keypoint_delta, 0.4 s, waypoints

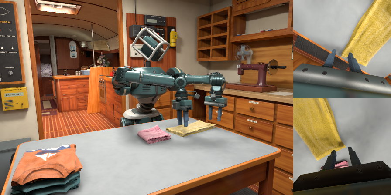R 179 299 992, 5 99 -10, 44 -11 -89, 38. L 373 303 1094, -2 100 0, -75 -2 66, 38. Base. Camera 1165, 0 16 99, 100 2 0

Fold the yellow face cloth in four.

R500500501499500499499500499 L500500507484499486503502515 B500500500
